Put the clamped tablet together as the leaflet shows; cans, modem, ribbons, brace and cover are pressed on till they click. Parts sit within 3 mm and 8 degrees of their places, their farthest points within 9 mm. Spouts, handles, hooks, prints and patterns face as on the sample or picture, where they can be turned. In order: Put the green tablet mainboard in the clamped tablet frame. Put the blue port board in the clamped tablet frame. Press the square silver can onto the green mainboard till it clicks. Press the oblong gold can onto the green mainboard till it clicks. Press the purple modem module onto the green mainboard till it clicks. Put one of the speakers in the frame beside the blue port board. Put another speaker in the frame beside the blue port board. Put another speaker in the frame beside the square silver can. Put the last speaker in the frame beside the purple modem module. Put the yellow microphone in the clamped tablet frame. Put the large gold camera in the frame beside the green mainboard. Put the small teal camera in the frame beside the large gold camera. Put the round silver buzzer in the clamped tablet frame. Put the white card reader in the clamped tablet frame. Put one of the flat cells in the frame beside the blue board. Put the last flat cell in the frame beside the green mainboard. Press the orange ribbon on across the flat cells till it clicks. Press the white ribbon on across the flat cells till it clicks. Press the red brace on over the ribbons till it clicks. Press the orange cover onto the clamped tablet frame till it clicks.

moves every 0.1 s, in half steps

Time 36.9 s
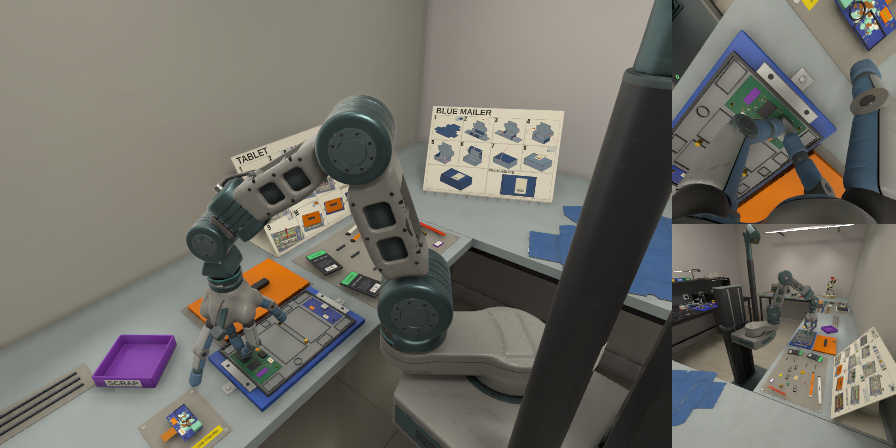C531 R447651387500600500426500568005t500487658i602500654m500512658r397500653e506544376

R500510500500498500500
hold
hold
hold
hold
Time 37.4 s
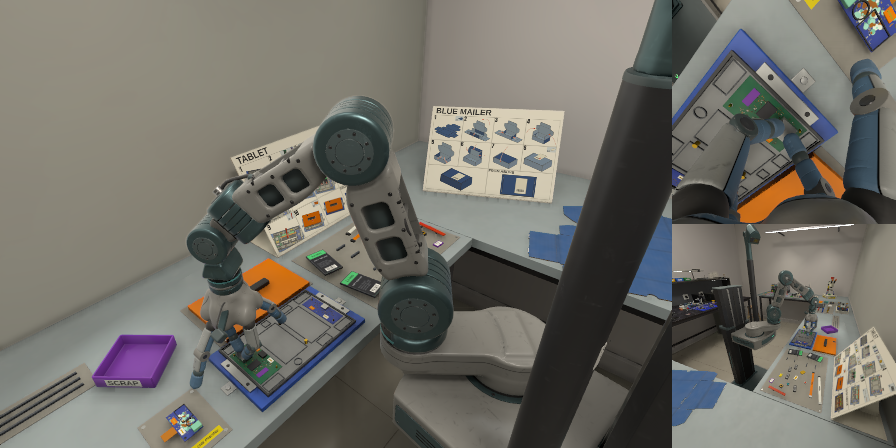C531 R447651387500600500426500567005t500487658i602500654m500512658r397500653e505544376

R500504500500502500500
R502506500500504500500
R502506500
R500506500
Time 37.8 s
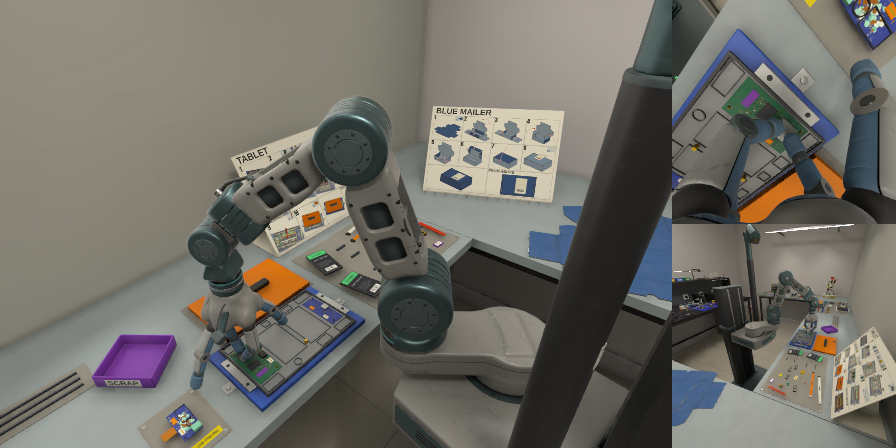C531 R447652387500600500427500568005t500487658i602500654m500512658r397500653e504544376

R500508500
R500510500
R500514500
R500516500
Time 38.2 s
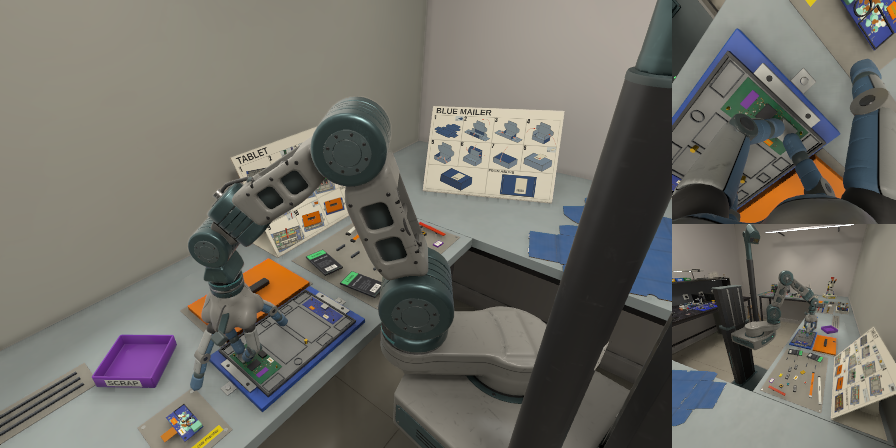C531 R447653387500600500427500568005t500487658i602500654m500512658r397500653e504544376

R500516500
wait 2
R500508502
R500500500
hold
